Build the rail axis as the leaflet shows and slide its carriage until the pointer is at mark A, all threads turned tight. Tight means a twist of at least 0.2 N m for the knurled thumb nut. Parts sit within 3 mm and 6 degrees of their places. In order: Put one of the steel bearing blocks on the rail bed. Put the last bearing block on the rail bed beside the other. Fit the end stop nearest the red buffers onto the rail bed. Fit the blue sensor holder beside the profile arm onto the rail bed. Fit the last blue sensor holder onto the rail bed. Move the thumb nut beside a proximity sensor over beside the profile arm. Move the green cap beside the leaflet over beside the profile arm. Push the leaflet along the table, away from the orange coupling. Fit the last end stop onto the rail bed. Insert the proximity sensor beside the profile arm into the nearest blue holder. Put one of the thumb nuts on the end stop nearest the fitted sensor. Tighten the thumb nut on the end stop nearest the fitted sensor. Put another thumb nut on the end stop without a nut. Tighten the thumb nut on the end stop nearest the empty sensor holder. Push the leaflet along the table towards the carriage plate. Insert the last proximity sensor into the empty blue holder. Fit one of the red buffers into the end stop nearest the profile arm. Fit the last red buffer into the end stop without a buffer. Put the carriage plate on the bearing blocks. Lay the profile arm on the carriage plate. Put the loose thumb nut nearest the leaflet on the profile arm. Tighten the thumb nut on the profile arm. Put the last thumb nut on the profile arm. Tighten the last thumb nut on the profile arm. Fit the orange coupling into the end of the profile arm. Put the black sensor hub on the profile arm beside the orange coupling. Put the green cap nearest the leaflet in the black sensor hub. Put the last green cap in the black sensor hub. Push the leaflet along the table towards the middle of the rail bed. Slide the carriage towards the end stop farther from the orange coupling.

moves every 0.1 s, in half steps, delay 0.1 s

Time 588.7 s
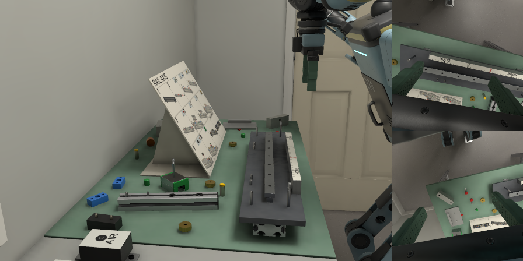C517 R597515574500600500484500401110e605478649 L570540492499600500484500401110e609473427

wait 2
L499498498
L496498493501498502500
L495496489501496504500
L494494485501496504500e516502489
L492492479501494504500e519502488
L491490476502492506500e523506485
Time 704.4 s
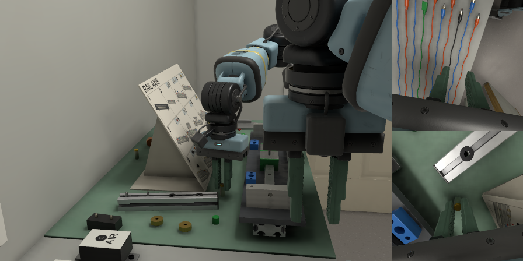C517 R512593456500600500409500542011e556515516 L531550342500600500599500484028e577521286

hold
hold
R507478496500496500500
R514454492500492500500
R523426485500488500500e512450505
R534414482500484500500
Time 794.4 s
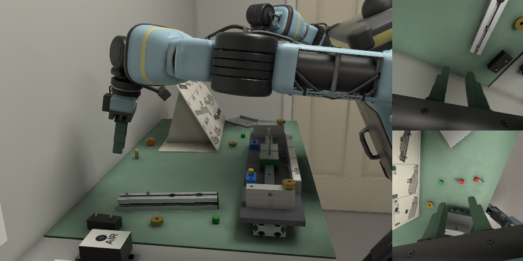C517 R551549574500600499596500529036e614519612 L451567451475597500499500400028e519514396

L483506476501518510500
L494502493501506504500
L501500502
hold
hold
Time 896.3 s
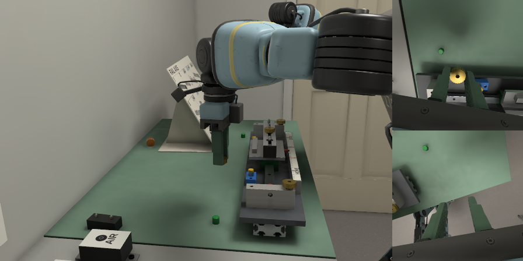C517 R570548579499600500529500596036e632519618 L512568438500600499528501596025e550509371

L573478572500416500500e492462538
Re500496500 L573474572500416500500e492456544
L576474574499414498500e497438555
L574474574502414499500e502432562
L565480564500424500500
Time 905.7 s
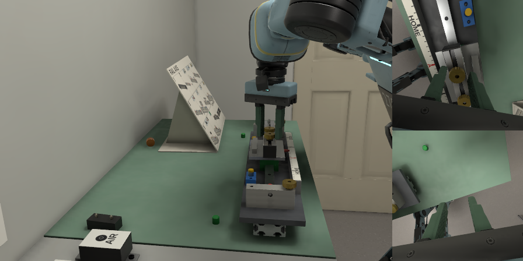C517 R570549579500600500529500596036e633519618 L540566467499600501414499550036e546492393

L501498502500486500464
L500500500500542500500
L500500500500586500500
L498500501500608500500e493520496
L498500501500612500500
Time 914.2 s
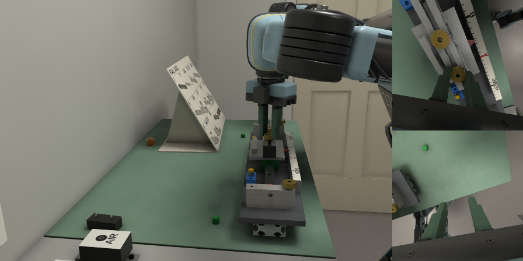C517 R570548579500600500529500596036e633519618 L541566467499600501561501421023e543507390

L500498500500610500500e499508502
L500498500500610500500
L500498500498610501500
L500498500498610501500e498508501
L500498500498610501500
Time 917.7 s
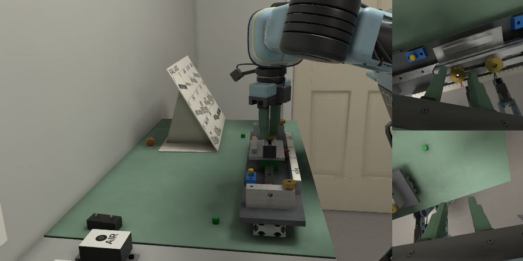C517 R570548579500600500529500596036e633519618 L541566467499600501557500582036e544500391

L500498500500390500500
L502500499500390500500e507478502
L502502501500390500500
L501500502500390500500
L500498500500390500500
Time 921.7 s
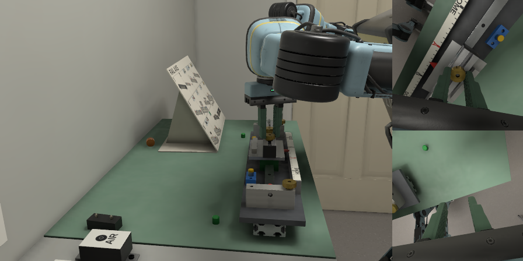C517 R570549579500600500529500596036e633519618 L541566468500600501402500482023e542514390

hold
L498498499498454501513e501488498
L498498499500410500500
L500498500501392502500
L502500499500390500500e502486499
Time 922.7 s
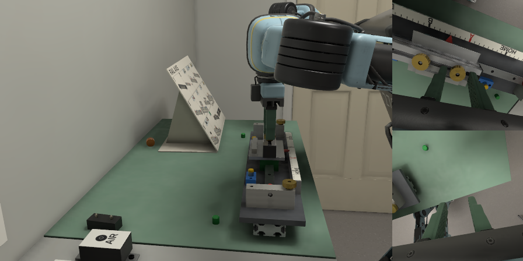C517 R570549579500600500529500596036e633519618 L540566467499600500504500400036e542510390

L500500500500392500500
L502502499502392499500
L500500500502392499500e503486497
L500500500500392500500
L500498500500392500500
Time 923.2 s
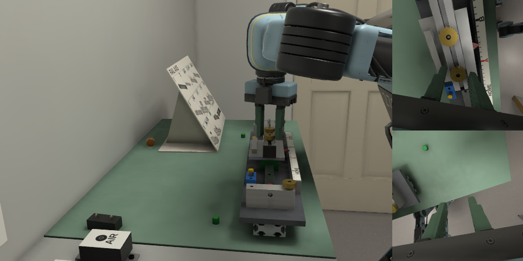C517 R570549579500600500529500596036e633519618 L540566467499600501587501451036e543506390

L501498502501392502500
L500500500500392500500e503484503
L500502500500392500500
L500500500500392500500
L500500500500392500500
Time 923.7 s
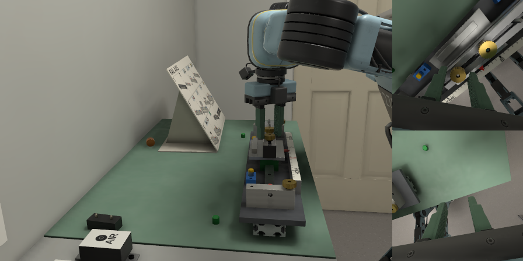C517 R570548579500600500529500596036e633519618 L541566467499600500588501547036e543503391

L500500500500392500500e504482501
L500500500501392502500
L500500500501392502500
L502502499500392500500e505482503
L500500500500398500500
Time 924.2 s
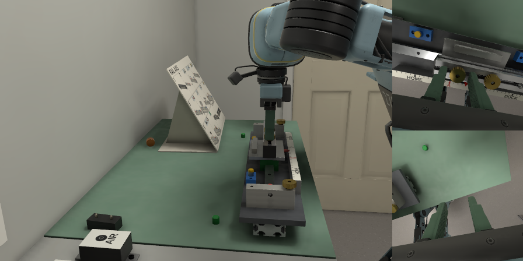C517 R570549579500600500529500596036e633518618 L541566467499600500507500600036e544499391

L500500500500436500500
L500500500500484500464
L500500500500542500500
L500500500500586500500
L500500500500606500500e497512497
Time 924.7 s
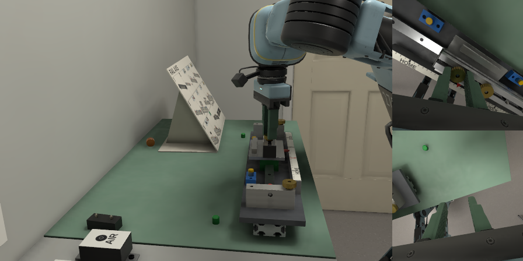C517 R570549579500600500529500596036e633519618 L541566467499600500490500600024e545497392

L500500500500608500500
L500500500500608500500
L500500500499608498500
L500500500498608499500e496512499
L499500498498608501500
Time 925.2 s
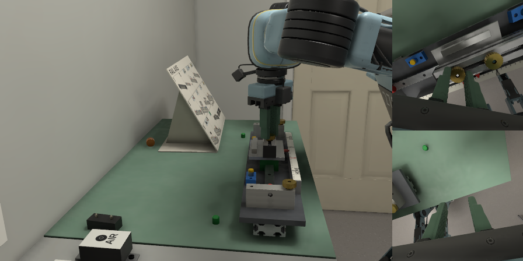C517 R570549579500600500529500596036e633518618 L541566467499600501579500561023e544502391

L498500499500610500500
L498500499500608500500e498512499
L498500499500608500500
L498500499498608501500
L498500499498608501500e498508501
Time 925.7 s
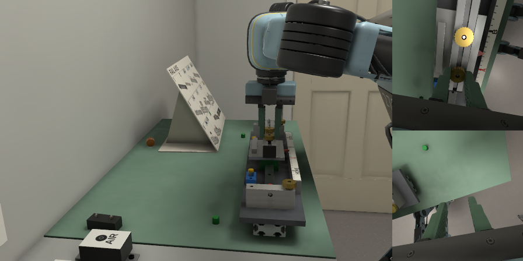C517 R570549579500600500529500596036e633519618 L541566467499600501594501465023e543505390

L498498499500608500500
L498498499500608500500
L498498499501608502500e499506498
L498498499501610502500
L498498499499610502500
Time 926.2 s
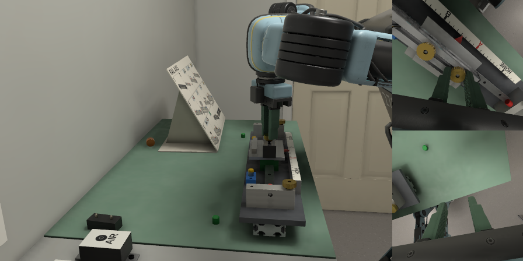C517 R570549579500600500529500596036e633519618 L541566467499600501521501402023e542508390

L498498499498610501500
L500500500500496500500
hold
hold
hold
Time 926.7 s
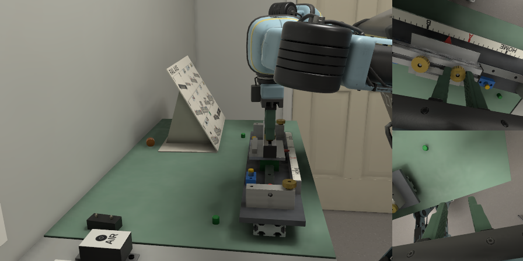C517 R570548579500600500529500596036e633519618 L541566467499600501491501400024e542511390

hold
L500500500500496500513
hold
hold
hold
hold
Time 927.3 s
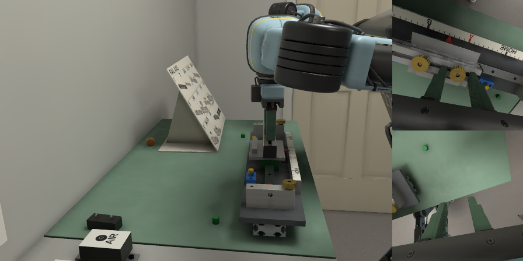C517 R570549579500600500529500596036e633519618 L541566467499600501493500400036e542510390

L498486501500496500500
L496466499501490502508e505474496
L490460501499468504500
L480466502498444507500
L471476502497424509500
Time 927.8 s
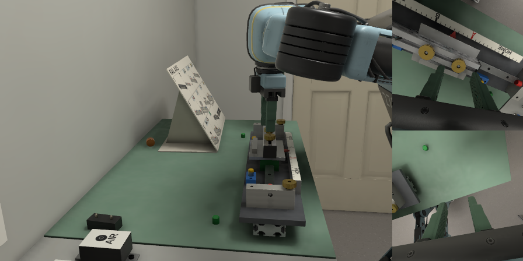C517 R570548579500600500529500596036e633519618 L539560467497600500510500401044e543506390

L467480501495412512500
L468482499493406512500e504468526
L468480499491406511500e504466528
L469480501490406509500e502472537
L469480501490406507500e502476537
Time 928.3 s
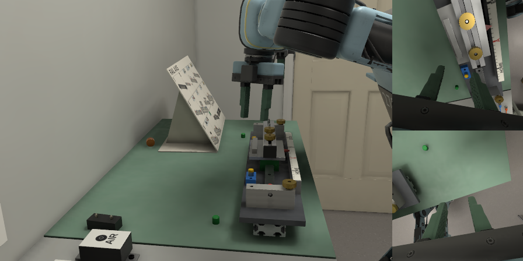C517 R570549579500600500529500596036e633519618 L530554467492599488580500440044e543499396

L471482500487406506500
L473480500486406502500
L475482501487406500500
L476480503487406498500e504486541
L476480503486406496500e510474541
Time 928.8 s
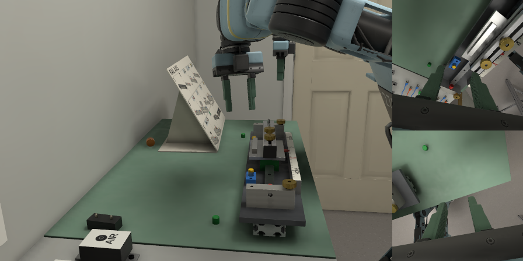C517 R570549579500600500529500596036e633519618 L523549467507597475597500525044e544494407

L476480505488406495500e506484536
L477480507490406493500e502500527
L476482509491406490500
L476482509493408490500
L476482511495412489500
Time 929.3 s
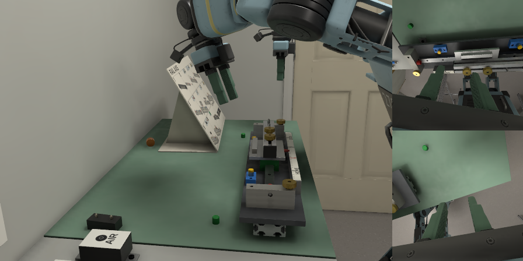C517 R570549579500600500529500596036e633519618 L516544469534593485541500591044e544492416

L478484511497428490500
L483490507500448494500
L490494503499470496500
L498498501499488498500
L501500502
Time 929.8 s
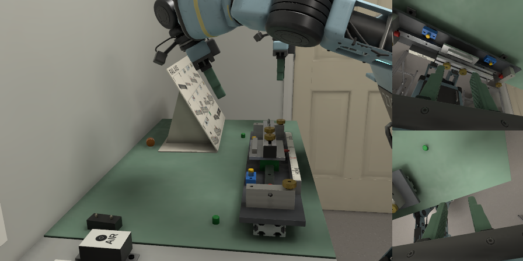C517 R570548579500600500529500596036e633519618 L512540471543590504491500600044e543495415

hold
L500500500
B501498500
B502495500
B504490500
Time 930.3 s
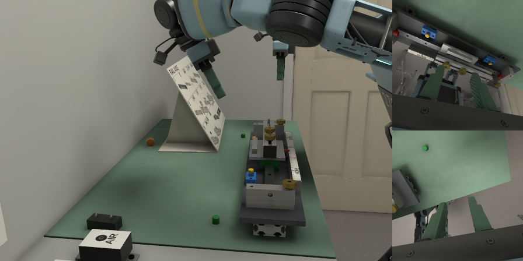C517 R570548579500600500529500596036e632519618 L512540471543590504491500600044e543495416

B506485500
B508480500
B510476500
B512472500
B513469499
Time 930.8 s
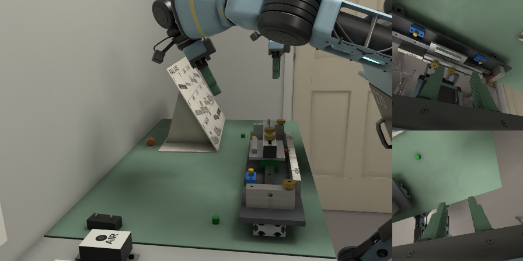C517 R568548590499600500529500596036e630519627 L509540482543590504491500600044e541495425

B514466499
B515465500
B515464500
B515463500
B515463500
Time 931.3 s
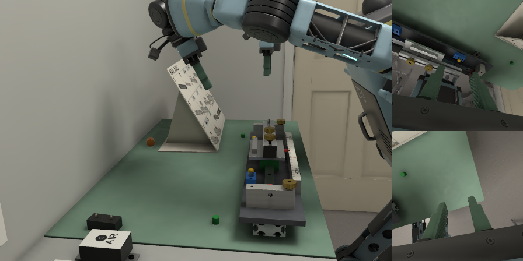C517 R563549610500600500529500596036e626519647 L504541502543590504491500600044e537495444

B515463500
B515465499
B514467499
B512470500
B511473500
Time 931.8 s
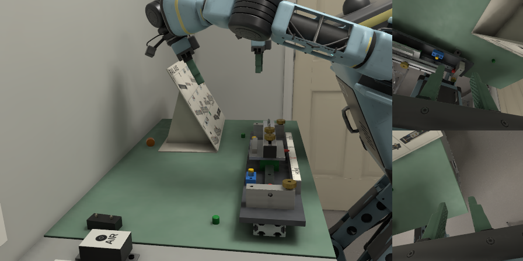C517 R559549631500600500529500596036e622519667 L500541522543590503492500600044e532495465

B510476500
B508481500
B506485500
B504490500
B502495500
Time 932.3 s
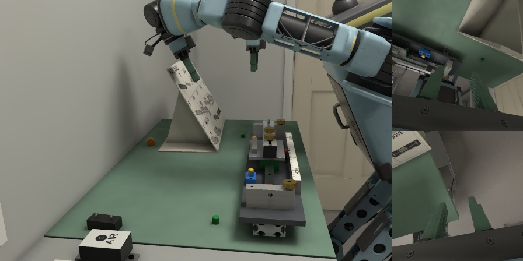C517 R556549642500600500529500596036e619519680 L497541534543590503492500600044e529495477

hold
hold
L504500484501482498500
L506498471500462494500
L509498453502438491500
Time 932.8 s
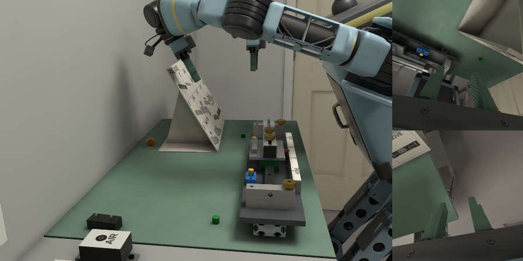C517 R556549643500600500529500596036e618519681 L498541532544590508482500598044e529495476

L512498440505420490500
L513498430507408490500
L510496428509404489500e559490345
L508496429512404490500
L504500428513406494500
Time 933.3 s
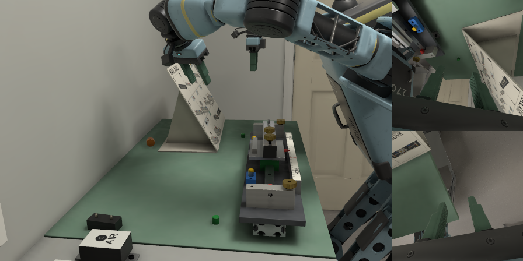C517 R556549642500600500529500596036e618519681 L500540515530584545418499557044e537492441

L490514430513410496500e579534379
L471530436512416497500e565554404
L445552456508434498500e529552450
L427570478506456500500e497532490
L416582498502478501500e464524525
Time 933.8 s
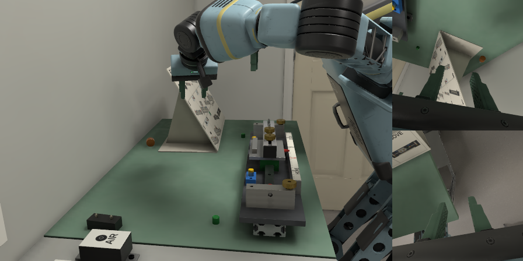C517 R556548642499600500529500596036e618519681 L493548500491577563401499488044e554501413

L414586511500492500500
L414586527
L418584541
L428576561
L438568581
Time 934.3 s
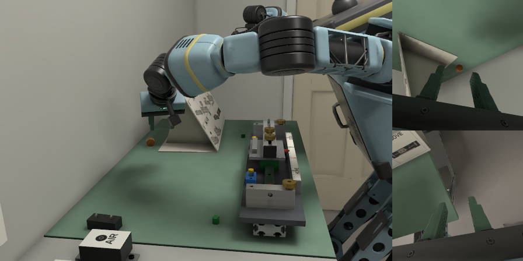C517 R556548642500600500529500596036e618519681 L471571505487577562402499481044e541510425

L452554600
L466542612
L474532616
L481528612
L487522589
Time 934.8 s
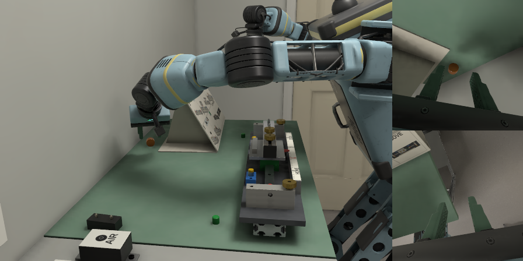C517 R556548643500600500529500596036e618519681 L460583532487577562402498481044e527519451

L491514563
L494506531
hold
hold
Re494512500 L498512515502502499500e493518512
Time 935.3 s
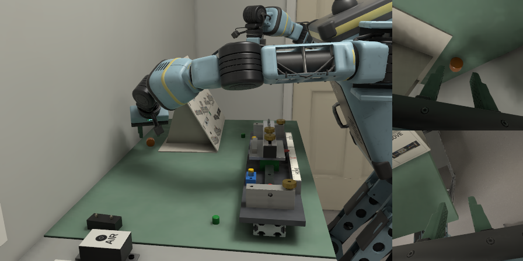C517 R556548643500600500529500596036e618519681 L458586543486577562402498481044e524523464

L494526531502504499500
L496536537500504500500
L493524533
L499534525
L497524520
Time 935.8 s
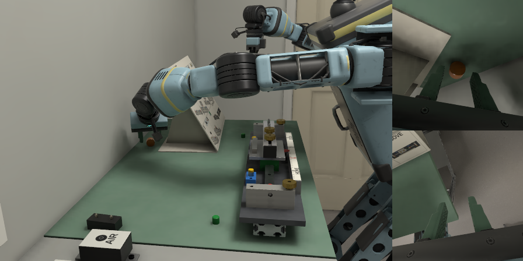C517 R556548643499600500529500596036e618520681 L457593550488577563401498484044e523529471

L497512509
L499504502
hold
L500500500500500500460
L500500500500500500460
L500500500500500500460
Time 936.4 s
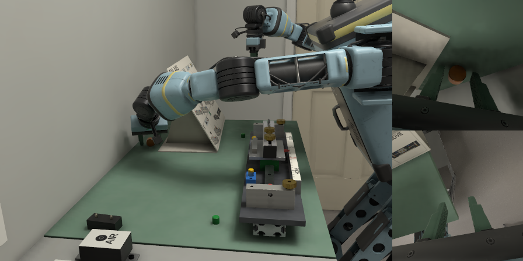C517 R556548643500600500529500596036e618520681 L456595552488577563401498484044e523532475

L500500500500500500470
hold
L500500500
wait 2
L503494476
L508486448
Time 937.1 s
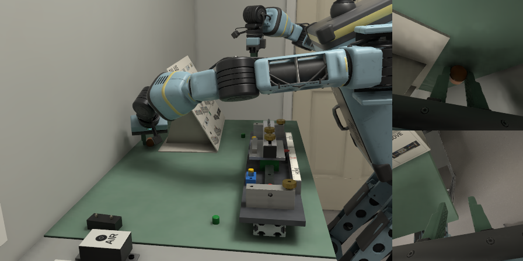C517 R556549643500600500529500596036e618520681 L456595552488577563401498484026e523532475

L513476415
L519470394
L526464384500506500500
L539462386500512500500
L563456402500526500500
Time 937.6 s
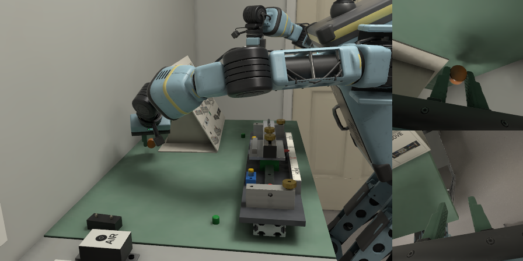C517 R556549643500600500529500596036e618520681 L462588526489577563401497486026e526525451

L588450424499542498500
L610446455499558498500
L624446482500568500500
L630448495500572500500
L630448497499572498500e509476489
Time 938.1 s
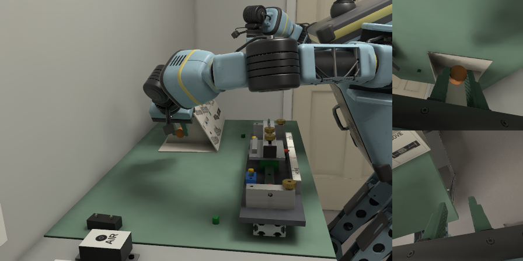C517 R556549643500600500529500596036e618520681 L489575513518577561405497531026e536519431

L630448497499574498500e505476496
L630448497499574498500e502476501
L628450496499574498500e498476509
L626448494499574498500e496474514
L624448495499578498500e489472526
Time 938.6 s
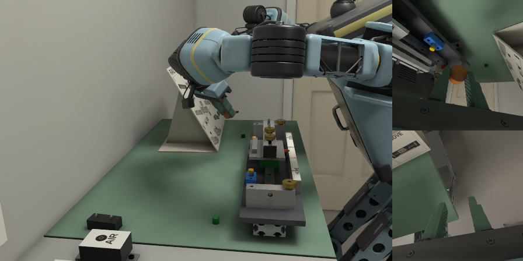C517 R556548643499600500529500596036e618520681 L523562512552577536444498583026e538512429

L620448496499582498500e485468540
L602444499499592498500
L580446503498600499500
L549448511498604501500
L525452515500604500500e481446618
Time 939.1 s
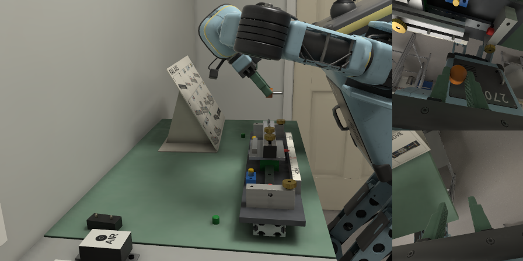C517 R556548643500600500529500596036e618521681 L550547513562577485524500597026e532504442

L509456518499602498500e508406619
L500458521499600498500e534384615
L495462524500600500500e544400602
L493472527500600500500e544426587
L493502525500590500500e528462567
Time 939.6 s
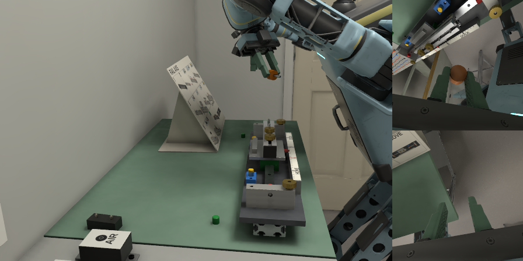C517 R556549643500600500529500596036e618520681 L551536518523577441593500537026e535482473

L494538523500576500500e520480555
L494580516502552499500e501508546
L497608509502530499500e483536541
L499620504e471558538
L501618502e473562535
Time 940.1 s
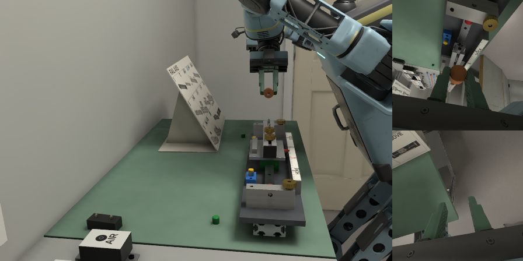C517 R556548643499600500529500596036e618520681 L550554523490577437599500485026e538480488

L502592499
L502562499
L502532499
L500510500500502500500
hold
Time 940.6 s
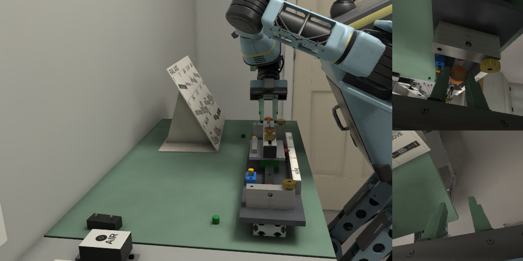C517 R556548643500600500529500596036e618521681 L550572523490577437599500485026e533491495

L500498500500500500500
hold
L500500500
L499500498
L498500494
L498500492
L499498490
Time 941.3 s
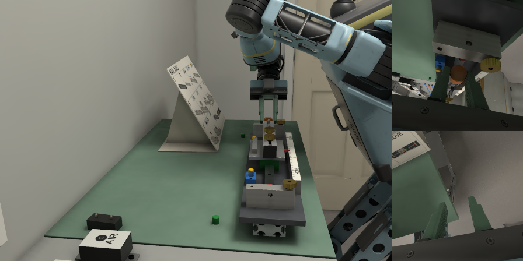C517 R556549643500600500529500596036e618520681 L550572522490577437599500485026e533491494

L499498488
L499500488
L497500490
L497500490
L499500488
